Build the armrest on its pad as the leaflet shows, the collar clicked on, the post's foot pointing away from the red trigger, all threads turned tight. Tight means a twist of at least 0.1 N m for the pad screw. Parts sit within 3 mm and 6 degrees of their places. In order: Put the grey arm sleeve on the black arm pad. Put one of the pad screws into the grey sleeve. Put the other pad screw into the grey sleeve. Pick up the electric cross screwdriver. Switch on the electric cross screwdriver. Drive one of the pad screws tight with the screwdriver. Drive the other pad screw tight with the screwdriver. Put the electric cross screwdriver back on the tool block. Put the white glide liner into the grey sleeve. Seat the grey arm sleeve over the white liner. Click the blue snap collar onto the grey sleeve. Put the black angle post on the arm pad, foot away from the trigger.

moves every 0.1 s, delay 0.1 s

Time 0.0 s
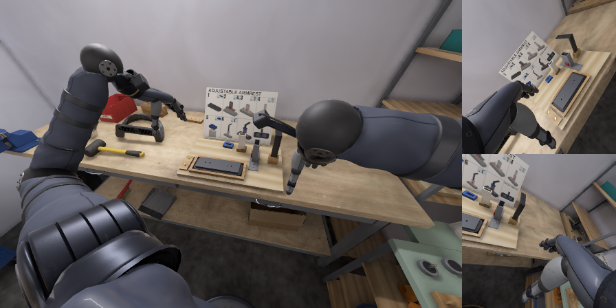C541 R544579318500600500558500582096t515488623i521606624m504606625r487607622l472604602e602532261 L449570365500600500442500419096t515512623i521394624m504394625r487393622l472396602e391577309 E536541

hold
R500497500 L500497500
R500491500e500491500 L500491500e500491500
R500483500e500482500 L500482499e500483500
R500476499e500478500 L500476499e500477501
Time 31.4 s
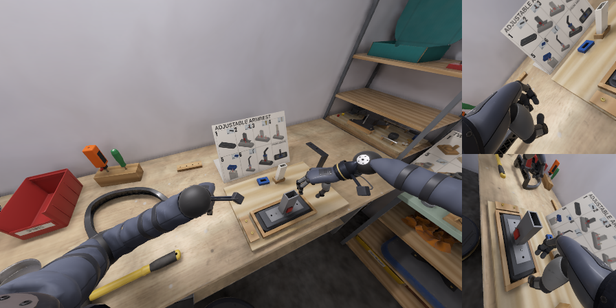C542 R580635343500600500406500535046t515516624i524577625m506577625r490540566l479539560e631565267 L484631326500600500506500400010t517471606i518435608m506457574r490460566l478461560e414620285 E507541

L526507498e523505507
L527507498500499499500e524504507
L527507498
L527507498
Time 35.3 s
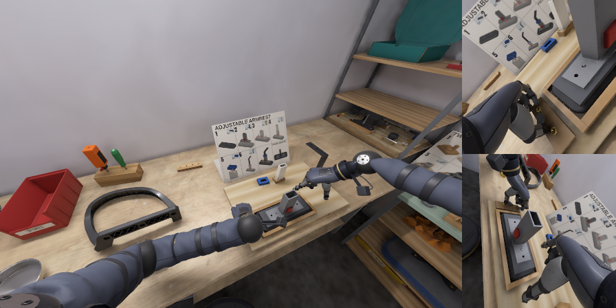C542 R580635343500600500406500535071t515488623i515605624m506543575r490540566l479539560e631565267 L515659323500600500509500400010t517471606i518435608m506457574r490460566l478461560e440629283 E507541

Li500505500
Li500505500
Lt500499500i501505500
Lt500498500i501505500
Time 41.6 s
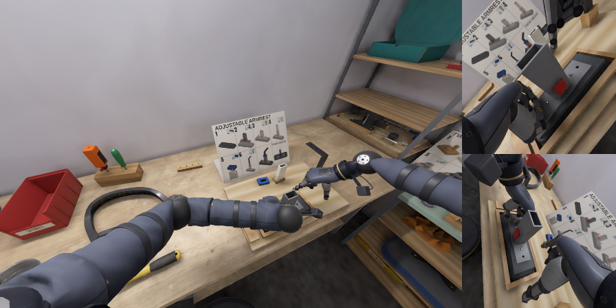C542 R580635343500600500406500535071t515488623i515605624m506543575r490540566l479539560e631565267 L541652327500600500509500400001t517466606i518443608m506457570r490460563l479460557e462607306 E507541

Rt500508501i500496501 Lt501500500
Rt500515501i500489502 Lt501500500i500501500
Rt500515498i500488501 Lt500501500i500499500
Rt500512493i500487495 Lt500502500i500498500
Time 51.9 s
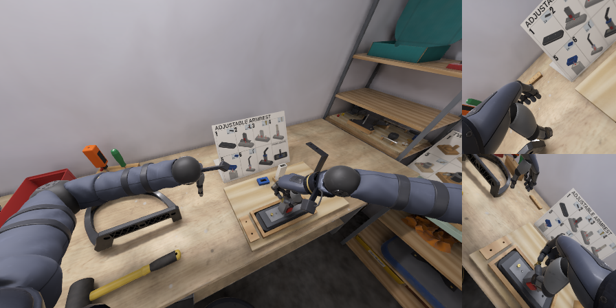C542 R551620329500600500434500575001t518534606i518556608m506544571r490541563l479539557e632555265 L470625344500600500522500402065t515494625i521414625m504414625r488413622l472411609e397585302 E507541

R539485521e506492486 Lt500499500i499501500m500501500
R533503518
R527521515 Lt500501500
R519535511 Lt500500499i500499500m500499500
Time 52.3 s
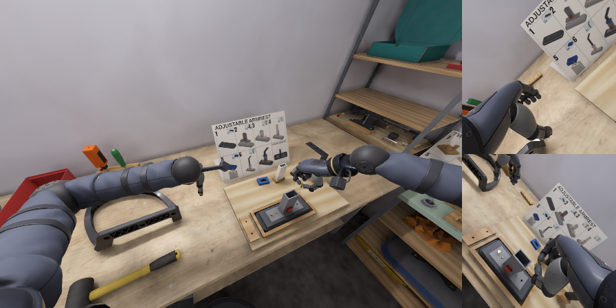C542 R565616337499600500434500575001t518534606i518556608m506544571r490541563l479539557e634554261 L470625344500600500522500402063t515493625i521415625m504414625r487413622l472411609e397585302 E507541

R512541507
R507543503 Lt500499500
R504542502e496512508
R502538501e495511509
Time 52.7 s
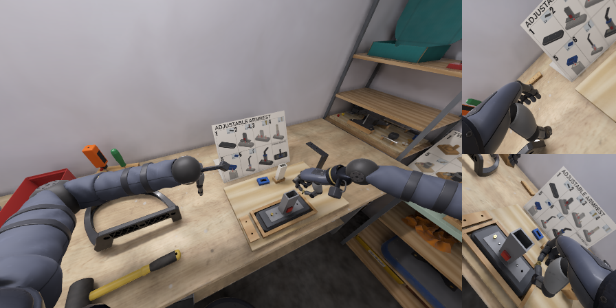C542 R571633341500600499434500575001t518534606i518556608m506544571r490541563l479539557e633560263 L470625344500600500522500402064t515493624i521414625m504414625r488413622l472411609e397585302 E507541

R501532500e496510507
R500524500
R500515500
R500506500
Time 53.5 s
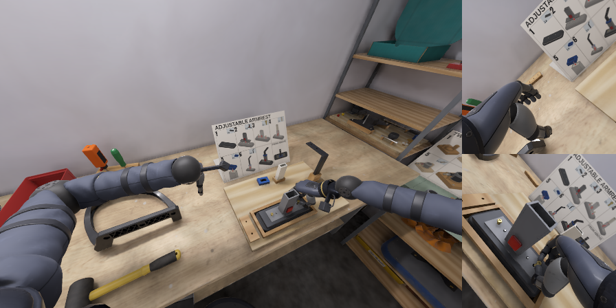C542 R572649341500600500434500575001t518534606i518556608m506544571r490541563l479539557e631565267 L470624344500600500522500402063t515492625i521414625m504413625r487413622l472411609e397585302 E507541

R499504499
R500503500
hold
hold
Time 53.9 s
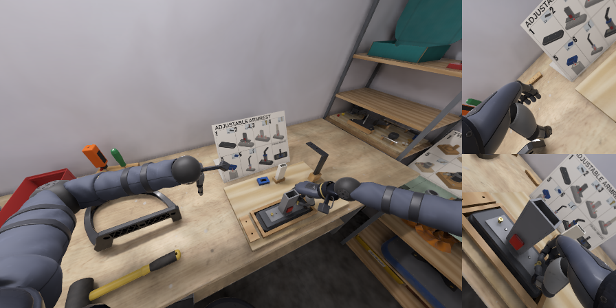C542 R572651341500600500434500575001t518534606i518556608m506544571r490541563l479539557e630566267 L470624344500600500522500402063t515492625i521414625m504413625r488413622l472411609e397585302 E507541

hold
R499501500
hold
R500501500
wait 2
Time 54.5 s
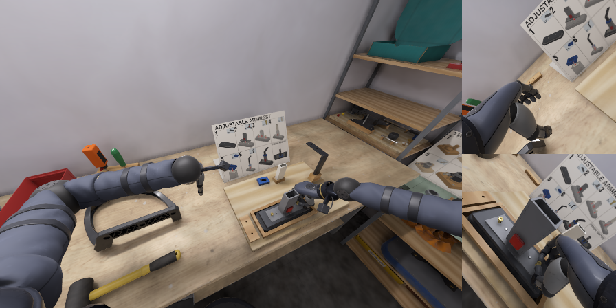C542 R571651341500600500434500575001t518534606i518556608m506544571r490541563l479539557e630566267 L470624344500600500522500402063t515492625i521414625m504413625r487413622l472411609e397585302 E507541

hold
R500500499
R501501499
hold
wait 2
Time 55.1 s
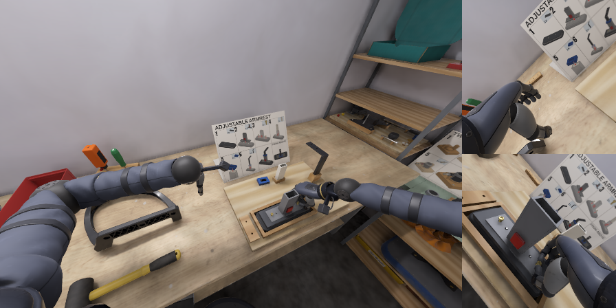C542 R572652341500600500434500575001t518534606i519556608m506544571r490541563l479539557e630567267 L470624344500600500522500402063t515492625i521414625m504413625r487413622l472411609e397585302 E507541

L493498499
Rt500500501i500499500 L484496499
Rt500498500i500502500 L471494498e474486482
Rt500497500i500503500 L460491497
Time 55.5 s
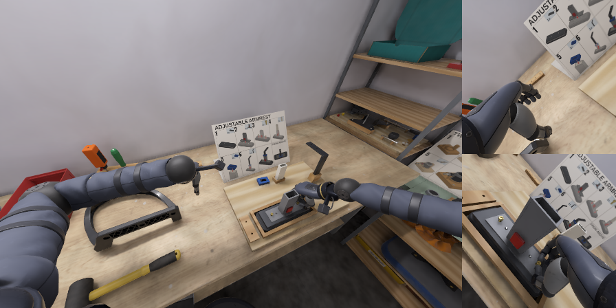C542 R572652341500600500434500575002t518533607i518557608m506544571r490541563l479539557e630567267 L465623344500600500522500402063t515492625i521414625m504413625r488413622l472411609e394584300 E507541

R500500499t500496500i499504500 L452489496
R500499499t500496500i499507500m500500501r500500501l500500501 L448489495
R500493499t500498500m500500502r500500502l500500502 L447488496
R500487500m500500502 L447488497
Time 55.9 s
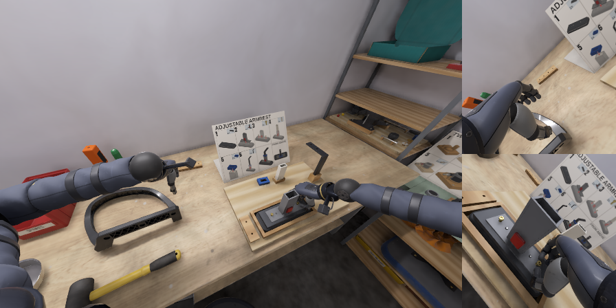C542 R572651341500600500434500575010t518529607i518564608m506543572r490541564l479539558e631566267 L441618342500600500522500402063t515492625i521414625m504413625r487413622l472411609e375573279 E507541

R504482500500501500500m500500502r500500502l500500502 L447488498
R510480500500503500500m500500502 L447488500
R523481499500507500500r500499501 L447488503
R536483499500510500500 L447487506
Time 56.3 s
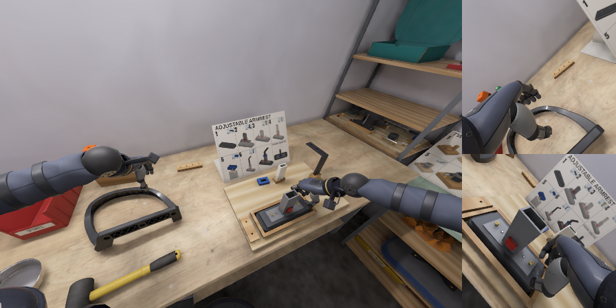C542 R575644341500600500437500577011t518529607i518565608m506543574r490541566l479539560e632564264 L421614342500600500522500402063t515492625i521414625m504413625r487413622l472411609e367563264 E507541

R544485498500512500500i500499500 L448487510
R547486498500513500500t500501500 L450487514
R542488499500512500500 L451488518
R533491500499510500500 L451488522
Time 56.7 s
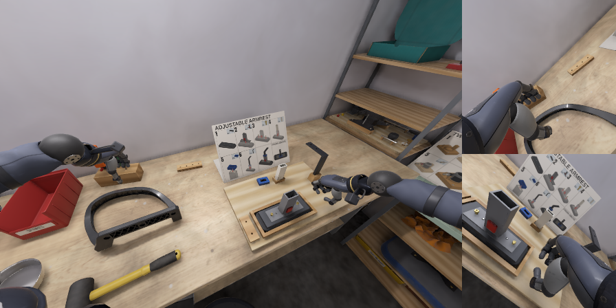C542 R594637340500600500452500588010t518529607i518565608m506543574r490540566l479539560e637562253 L398608347500600500522500402063t515492625i521414625m504413625r487413622l472411609e364555252 E507541

R521494500499507500500 L452488525
R512497500500504499500e502495495 L454489527
R506498500 L456489530
L457488532
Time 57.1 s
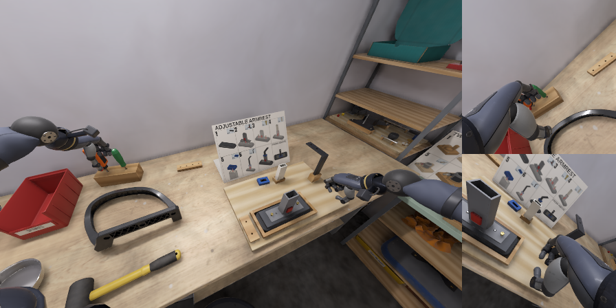C542 R603634340500600500460500592009t518530607i518565608m506543574r490540566l479539560e638560248 L374602359501600499522499402063t515492625i521414625m504413625r487413622l472411609e365558257 E507541

L458488533
L459489532e510510534
L460490531e513505537
L463491529
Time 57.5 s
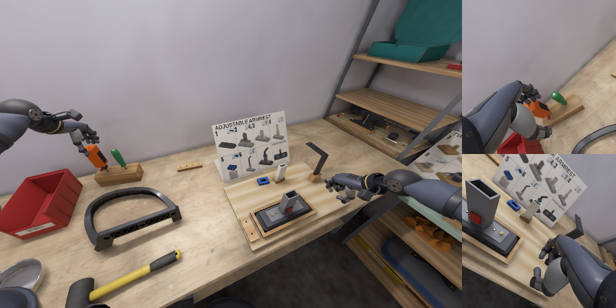C542 R603635340500600500460500592009t518530607i518565608m506543574r490540566l479539560e638560248 L358598372501600500521499402063t515492625i521414625m504413625r487413622l472411609e368562267 E507541

L471497524
L479503518
L489506509
L496507502
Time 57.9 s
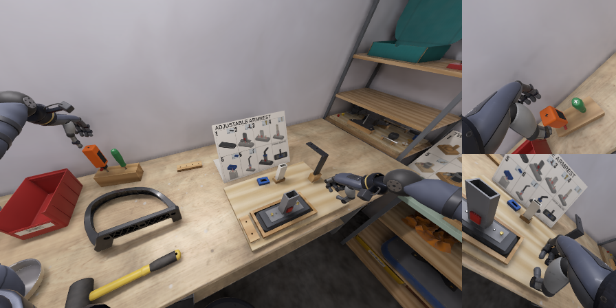C542 R603635340500600500460500592009t518530607i518565608m506543574r490540566l479539560e638560248 L346598381501600500521499402063t515492625i521414625m504413625r487413622l472411609e375563282 E507541

L499506499
hold
hold
hold
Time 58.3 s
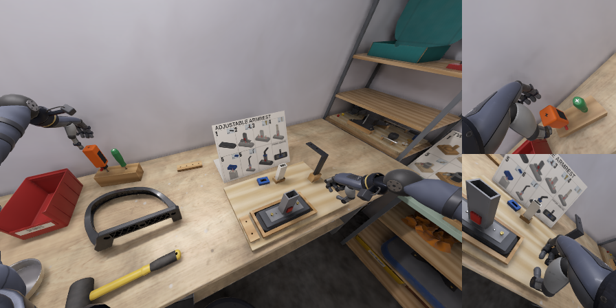C542 R603635340500600500460500592009t518530607i518565608m506543574r490540566l479539560e638560248 L346599381500600500522500402063t515492625i521414625m504413625r487413622l472411609e375564283 E507541

hold
R500500500
Rt500499501i500501502m500500501
Rt500493509i499509511m499501512
Rt501478517i501524517m498513534
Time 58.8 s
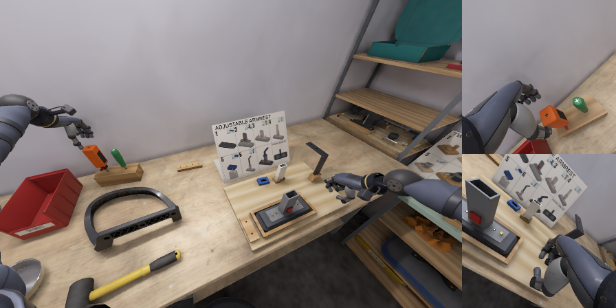C542 R603635340500600500460500592011t518529608i517566610m506543575r490540566l479539560e638560248 L346600381500600500522500402063t515492625i521414625m504413625r487413622l472411609e375564283 E507541

Rt499467515i503533513m498544546
Rt500468506i506528503m500557535
Rt497481500i506515499m502543516
Rt497491498i504505498m502524501
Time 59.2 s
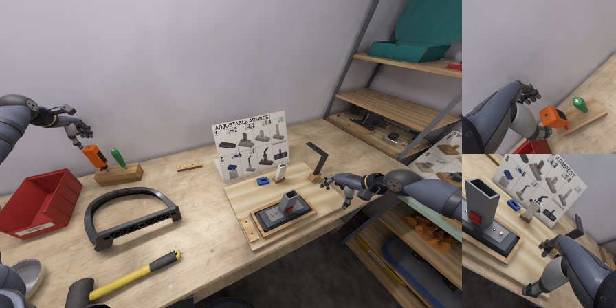C542 R603635340500600500460500592088t518493624i521602625m505591625r490540566l479539560e638560248 L346600381500600500522500402063t515492625i521414625m504413625r487413622l472411609e375564283 E507541

Rm501509499
Rm500505499
Rt500499500i500501500
hold
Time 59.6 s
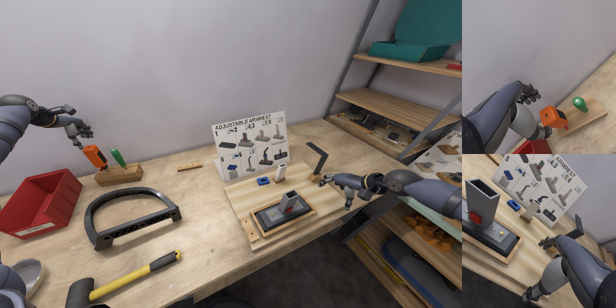C542 R603635340500600500460500592096t515488623i524606624m506606625r490540566l479539560e638560248 L346599381500600500522500402063t515492625i521414625m504413625r487413622l472411609e375564283 E507541

hold
hold
L501507500
L502515499501500500500
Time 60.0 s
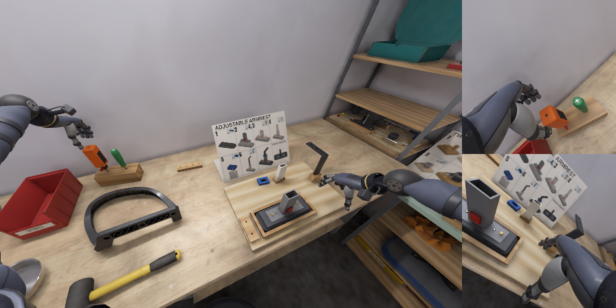C542 R603635340500600500460500592096t515488623i524606624m506606625r490540566l479539560e638560248 L346600381500600500522500402063t515492625i521414625m504413625r487413622l472411609e375564283 E507541

L502521499
L501524499501499501500
L501526499
L501525500
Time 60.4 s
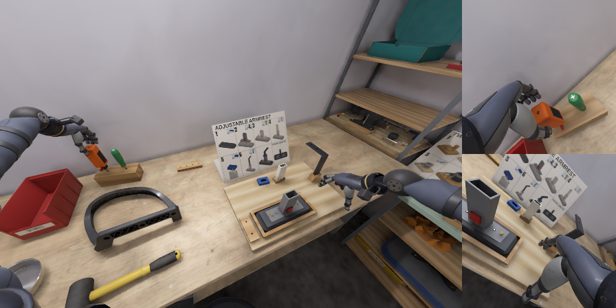C542 R603635340500600500460500592096t515488623i524606624m506606625r490540566l479539560e638560248 L347610381499600501523501403063t515492625i521414625m504413625r487413622l472411609e374567281 E507541

L501520500
L500515500
L500508500
L500503500
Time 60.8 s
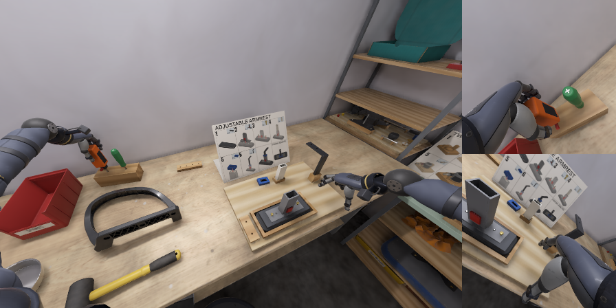C542 R603635340500600500460500592096t515488623i524606624m506606625r490540566l479539560e638560248 L347618381499600501523501403063t515492625i521414625m504413625r487413622l472411609e374569280 E507541

hold
hold
Lt500497500i500504500m500504500r500504500l500505500
Lt500496500i500505500m500505500r500505500
Li500505500m500505500r500505500l500505500
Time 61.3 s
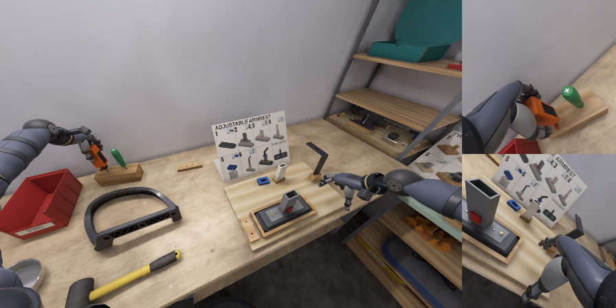C542 R603635340500600500460500592096t515488623i524606624m506606625r490540566l479539560e638560248 L347618381499600501523501403060t515491625i521416625m504416625r488415622l472414609e374570280 E507541

Lt500496500i500505500m500505500r500505500l500505500
Lt499496500i500505500m500505500r500505500l500505500
Lt499496500i500505500m500505500r500505500l500505500
Lt500496500i500505500m500505500r500505500l500505500
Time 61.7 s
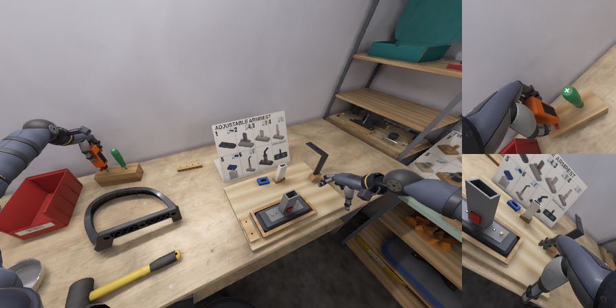C542 R603635340500600500460500592096t515488623i524606624m506606625r490540566l479539560e638560248 L347618381499600501523501403049t515486625i521423625m504422625r488422622l472421609e374570280 E507541

Lt500496500i500505500m500505500r500505500l500505500
Lt500496500i500505500m500505500r500505500l500505500
Lt500495500i500505500m500505500r500505500l500505500
Lt500498500i500501500m499500500r500506500l500504500
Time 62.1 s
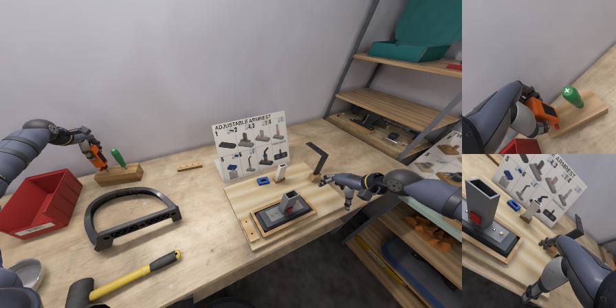C542 R603635340500600500460500592096t515488623i524606624m506606625r490540566l479539560e638560248 L347618381499600501523501403039t515483625i521428626m504428625r488428622l472428609e374570280 E507541

Lt501482496i500508498m500503499r500504500
Lt503465489i500517495m500507497r500504499
Lt503461486i500520494m501510497r501506498
hold
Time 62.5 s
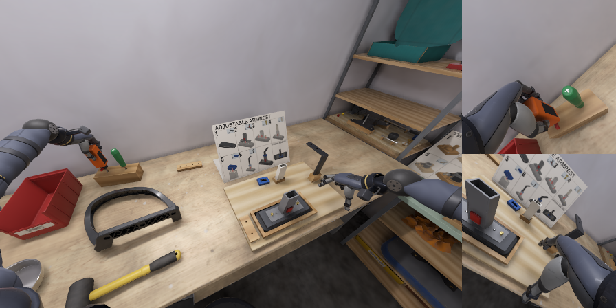C542 R603635340500600500460500592096t515488623i524606624m506606625r490540566l479539560e638560248 L347618381499600501522501403036t516480624i521429625m504428625r487429622l472430609e374570280 E507541

Lt503461486i499523493m500512497l500503500
L500499500t502461485m500513496
L500493500t502460484i499524492
L500484500
L500471499t503457482i499526492m501513496
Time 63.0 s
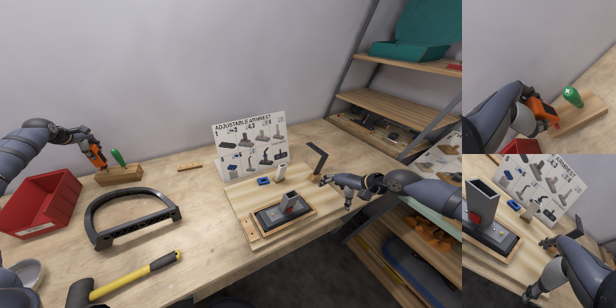C542 R603635340500600500460500592096t515488623i524606624m506606625r490540566l479539560e638560248 L347617381499600501522501403035t516479624i521429625m504429625r488430622l472433609e375569280 E507541

L501461499
L502457499
L503457499500501500500t502457482i500526491
L508459497500502500500
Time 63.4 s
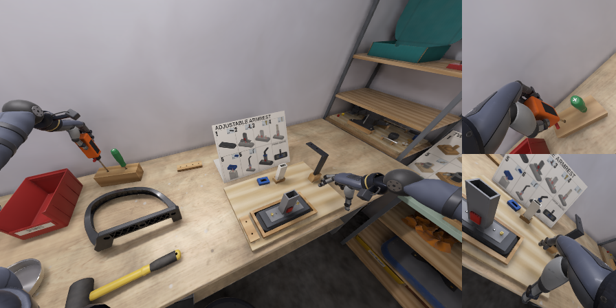C542 R603635340500600500460500592096t515488623i524606624m506606625r490540566l479539560e638560248 L347600381499600501522502403035t517479624i520428626m504429625r488430622l472433609e374565281 E507541

L515461493500504500500
L527468487500507500500
L539477482500509500500e489493479
L546489479500511500500e488494476
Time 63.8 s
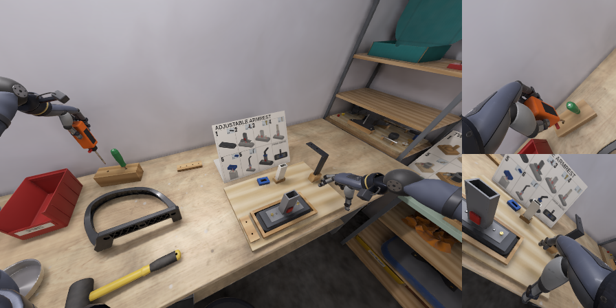C542 R603635340500600500460500592096t515488623i524606624m506606625r490540566l479539560e638560248 L356586377499600502514502401035t517479624i520428626m504429625r488430622l472433609e373562278 E507541

L549496478499512500500
L551501478499512500500
L552501479500512499500t501457482
L552501478499513499500
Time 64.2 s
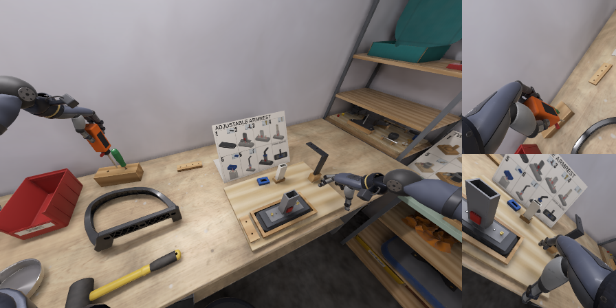C542 R603635340500600500460500592096t515488623i524606624m506606625r490540566l479539560e638560248 L380584367499600502495502400035t517479624i520428626m504429625r488430622l472433609e368559266 E507541

L551500477499513499500
L551500478500512499500
L552500479500512499500
L552500479499513499500
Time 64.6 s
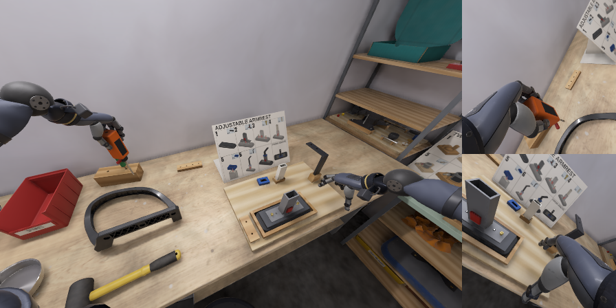C542 R603635340500600500460500592096t515488623i524606624m506606625r490540566l479539560e638560248 L400585358499600502479501402035t516479624i520428625m504429625r488430622l472433609e367559263 E507541

L552500480499513500500
L553500481500512500500t500457482m500514495
L553500482500512499500
L552500482499512499500e506502519
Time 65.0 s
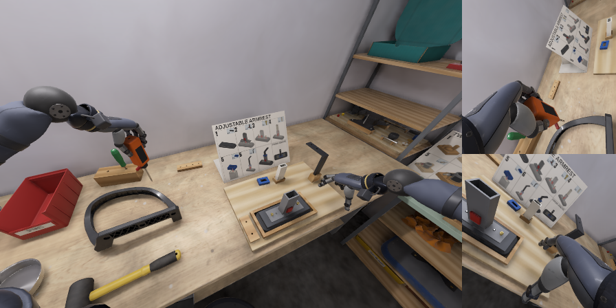C542 R603635340500600500460500592096t515488623i524606624m506606625r490540566l479539560e638560248 L426585349499600501458501409035t515479624i520429625m503429625r487429622l472433609e368560267 E507541

L552500483499512500500
L552499484500513500500
L553500485500513499500
L553500485500512499500
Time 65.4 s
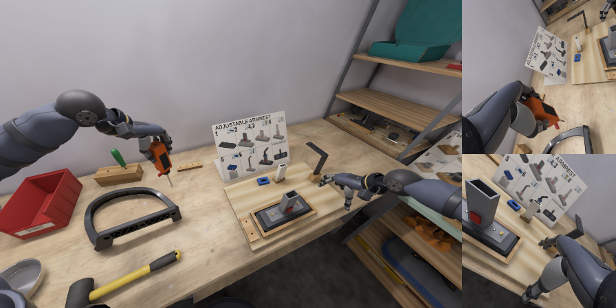C542 R603635340500600500460500592096t515488623i524606624m506606625r490540566l479539560e638560248 L449586342500600501442501419035t515479624i520429625m503429625r487429622l472433609e373562278 E507541

L553500486500512500500
L553500487500512500500
L554499488500512500500
L554499488499512500500e534503538
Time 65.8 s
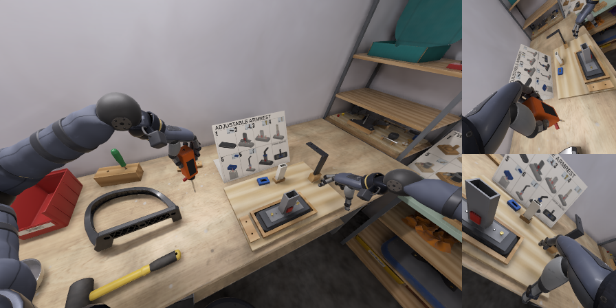C542 R603635340501600500460500592096t515488623i524606624m506606625r490540566l479539560e638560248 L470586337500600501429500429035t515479624i520429625m503429625r487429622l472433609e380565291 E507541

L554500489500512500500e537501536
L554500490500512500500e541502534
L554500490500512499500e541502530
L554499491500512499500
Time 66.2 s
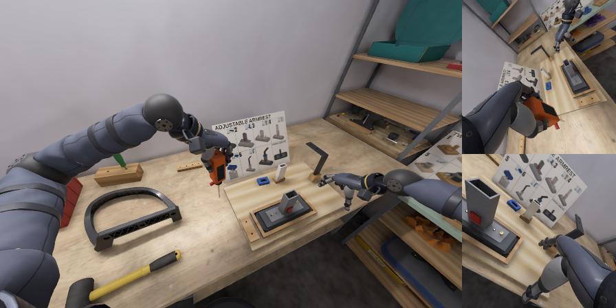C542 R603635340500600500460500592096t515488623i524606624m506606625r490540566l479539560e638560248 L497587332500600500416500445035t515479624i520429625m503429625r487429622l472433609e402567310 E507541

L553500490500513500500
L553500490500512500500
L553500491500512499500
L552501491500512499500
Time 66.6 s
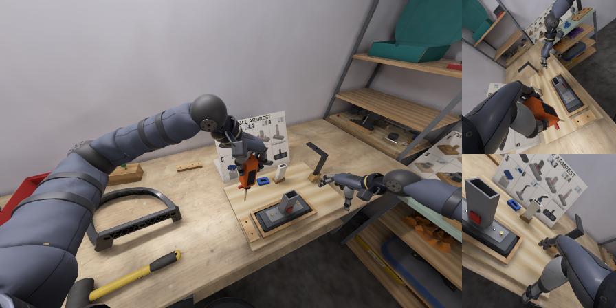C542 R603635340500600500460500592096t515488623i524606624m506606625r490540566l479539560e638560248 L518587329500600500408499460035t515479624i520429625m503429625r487429622l472433609e418567318 E507541

L549504491501511499500
L542511492501509499500
L533518494500507500500
L520523497500505500500
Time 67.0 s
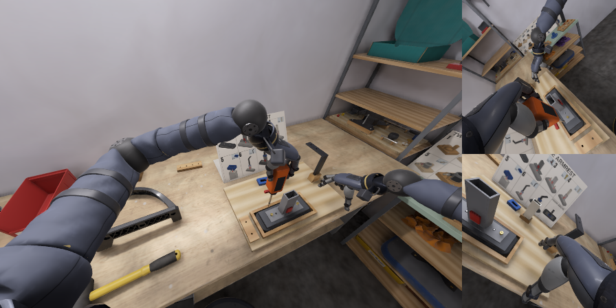C542 R603635340500600500460500592096t515488623i524606624m506606625r490540566l479539560e638560248 L538591326500600500403500475035t515479624i520429625m503428625r487429622l472433609e437568323 E507541

L508524498e504513498
L501519499e497508499
L499512500500500499500
L499505500
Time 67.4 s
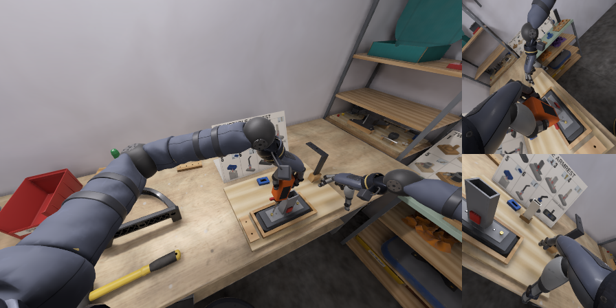C542 R603634340500600500460500592096t515488623i524606624m506606625r490540566l479539560e638559248 L542601325500600500402500478035t515479624i520429625m503429625r487429622l472433609e441573322 E507541

hold
hold
L500503501
L499507502
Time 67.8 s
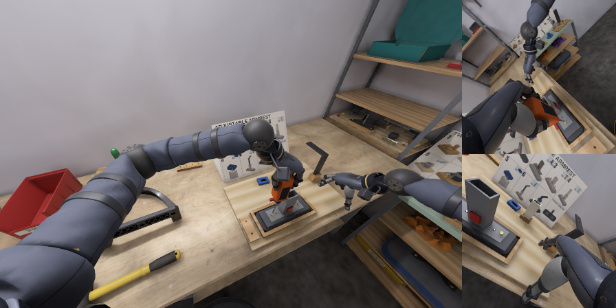C542 R603634340500600500460500592096t515488623i524606624m506606625r490540566l479539560e638559248 L542601325500600500402500478035t515479624i520429625m503429625r487429622l472433609e441573322 E507541

L499505502
L500501501
hold
hold
hold
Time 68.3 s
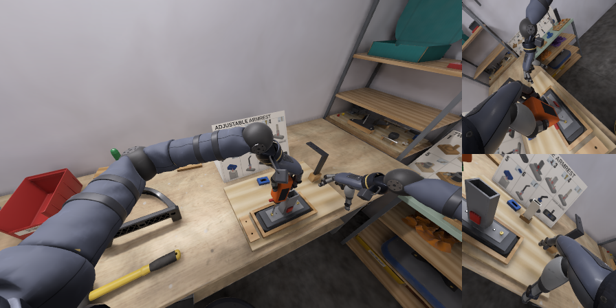C542 R603634340500600500460500592096t515488623i524606624m506606625r490540566l479539560e638559248 L542604326500600500402500478035t515479624i520429625m503429625r487429622l472433609e441575322 E507541

hold
Rt500504501i500492501m500496500 L499498500
Rt500512501i500484501m500488500
Ri500486501m500488500 L499499500t500457483m501514495r500507498
Rt500513500i500488500m500488500 L499501500
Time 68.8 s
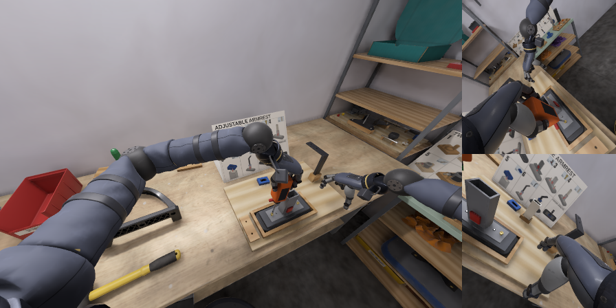C542 R603634340500600500460500592081t515498624i524592625m506596625r490540566l479539560e638559248 L542603326500600500402500478035t514479624i520429625m503428625r487429622l472433609e441575322 E507541

Rt500512500i500488500m500488500 L499502500
Rt500513500i500489500m500488500 L499502500
Rt500513500i500489500m500488500 L500503500
Rt500511500i500495500m500489500 L500505500
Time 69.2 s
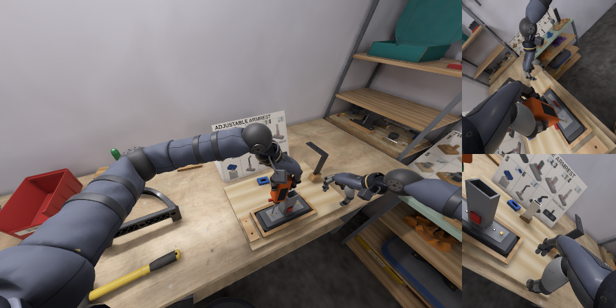C542 R603634340500600500460500592055t515511624i524579626m506583625r490540566l479539560e638560248 L542604326500600500402500478035t513479624i520429625m504428625r487429622l472433609e440575322 E507541

Rt500503500i500496500m500495500 Lt503457482i500525492m501514495
Rt500502500m500496500
Rt500499500m500499500
Rt500502500i500498500m500498500r500500499l500500499
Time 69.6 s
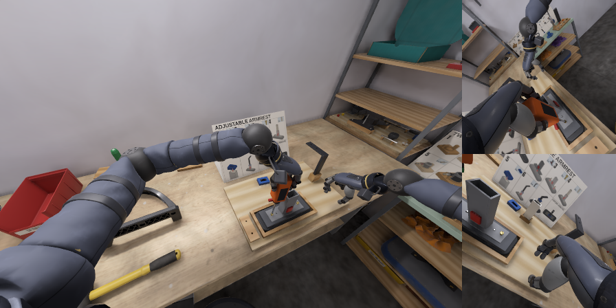C542 R603634340500600500460500592041t515518624i524574626m506574625r490540566l479539560e638560248 L542604327500600500402500478035t512480624i520429625m504429625r487429622l472433609e440575322 E507541

Rt500501500i500499500r499500500l501500500
Rt500503500i500498500m500498500r500500499l500500499
Rt500502500i500501500m501500500r500500501l500500501 L500504500t505457482i500524492
Ri500501500
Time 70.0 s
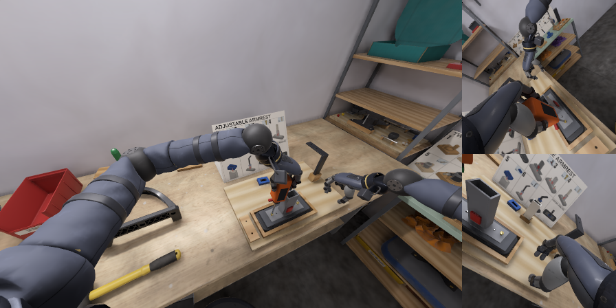C542 R603634340500600500460500592038t515520624i524572626m506573625r490540565l479539559e638560248 L542604327500600500402500478035t513479624i520429625m504429625r487429622l472433609e441575322 E507541

Rm500501500
L499505500
hold
hold
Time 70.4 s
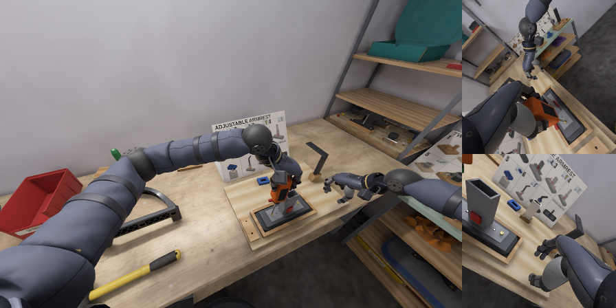C542 R603634340500600500460500592038t515520624i524573626m506574625r490540566l479539560e638560248 L542604327500600500402500478035t514479624i521429625m504429625r487429621l472433609e441575322 E507541

hold
hold
hold
hold
